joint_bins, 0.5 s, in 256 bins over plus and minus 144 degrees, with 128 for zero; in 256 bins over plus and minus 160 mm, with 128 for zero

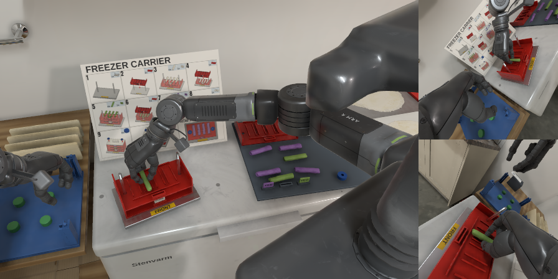R joints 78 7 -91 55 107 -52 -44, 544 77 73, 0 0 -100, 12 99 0, 3, tips 15 34 124, 16 60 125, 7 45 63, -10 42 56, -22 42 51. L joints 99 62 -102 93 107 -51 -21, 514 282 192, 0 -1 -100, -68 73 -1, 31, tips 15 -24 124, 23 -70 125, 6 -70 125, -10 -40 66, -21 -39 60. Torso joints 355. Base. Camera -43 246 782, 61 -39 -69, -54 -84 0

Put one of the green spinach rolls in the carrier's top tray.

128 128 128 128 128 128 128 22 127 120 130 127 134 130 128 128 128 128 127 128 128 128 128 128 128 128 128 128 128 128 84 128 128 128 128 128 128 128 128 128 128 128 128 128 128 128 128 128 128 128
